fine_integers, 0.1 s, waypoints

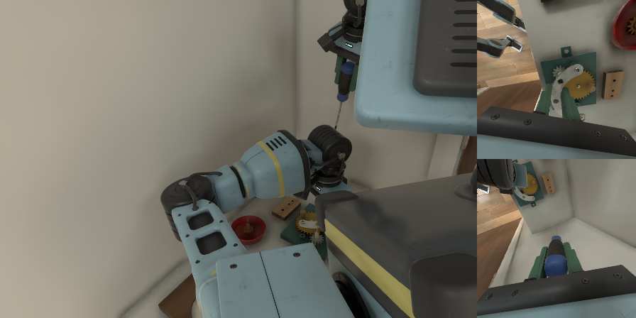R 618 -47 363, 28 -1 -96, 78 58 23, 29. L 478 42 81, 0 0 -100, 95 31 -1, 19. Base. Camera -118 282 695, 83 -7 -56, -15 -98 -9
61756,-4686,36332,13196,25568,1838,2912,47816,4180,8132,-18504,-25363,77,1944,0,0,0

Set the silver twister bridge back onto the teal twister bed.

61737,-4664,36292,13069,25707,1799,39,48014,4151,7332,-18451,-25397,69,0,14,6,-4
